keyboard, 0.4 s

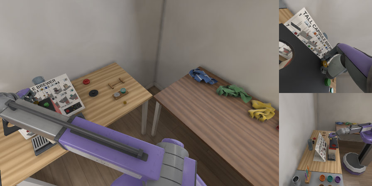R -575 591 444, 24 94 24, -52 -9 85, 17, tips 12 31 121, 25 60 122, 8 65 123, -8 28 67, -17 30 59. Base. Camera 894, 0 75 66, 100 0 0

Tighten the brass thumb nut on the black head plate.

> a1 w1 e12 x15 thumb 1 -3 3 index 0 3 1 ring 0 0 -2 little 0 1 -1
